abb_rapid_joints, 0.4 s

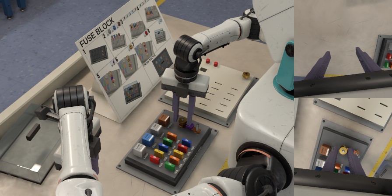R joints 81 27 -79 111 -96 99 153, 390 -76 47, 0 0 -100, -94 -34 0, 31. L joints 135 67 -124 113 -72 91 60, 391 334 146, 0 -1 -100, 32 -95 0, 80. Torso joints 301. Base. Camera -100 726 953, 46 -59 -66, -79 -62 0
T_ROB_R: MoveAbsJ [80.7,27.5,-79.3,111.1,-95.6,99.0,152.8], vmax, fine, tool0;
T_ROB_R: g_MoveTo 31.1;
T_ROB_L: MoveAbsJ [135.1,66.9,-124.3,113.3,-71.6,91.0,59.9], vmax, fine, tool0;
T_ROB_L: g_MoveTo 80.3;
Set_torso [301.0];
Set_base [0.0,0.0,0.0];

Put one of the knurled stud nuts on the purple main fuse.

T_ROB_R: MoveAbsJ [80.3,27.8,-79.6,111.4,-96.1,98.6,152.6], vmax, fine, tool0;
Set_base [0.0,-0.1,0.0];
